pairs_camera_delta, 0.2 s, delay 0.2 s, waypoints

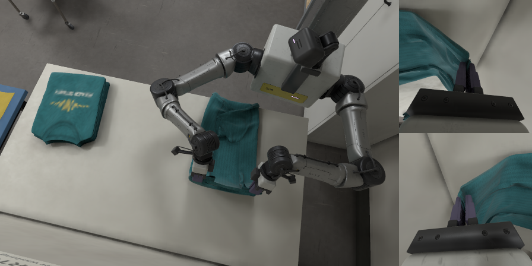R -6 167 940, -14 77 62, 14 -61 78, 5. L 207 210 927, -32 70 64, -15 63 -76, 5. Base. Camera 1138, 3 -34 -94

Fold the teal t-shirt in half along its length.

R: position x=+0 y=+0 z=+0 rotation rx=-0.1 ry=+0.0 rz=+0.0 grip=-5 | L: position x=+0 y=+0 z=+0 rotation rx=-0.1 ry=+0.0 rz=+0.0 grip=-3 | base forward=-29 left=-4 turn_left=+0.0
